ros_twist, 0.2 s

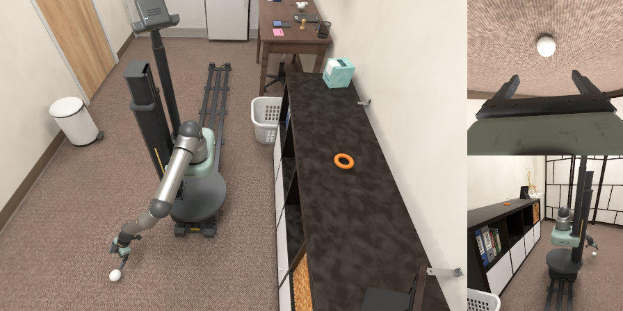R -411 -416 175, -46 -42 -78, 68 -74 0, 110. Base. Camera 249 -884 1603, 0 65 -76, 100 0 0

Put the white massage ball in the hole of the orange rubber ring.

twist: {linear: {x: 0.000, y: 0.001, z: -0.091}, angular: {x: 0.00, y: 0.00, z: 0.00}}
gripper: {position: 0.110}
cmd_vel: {linear: {x: 0.000, y: 0.000}, angular: {z: 0.00}}
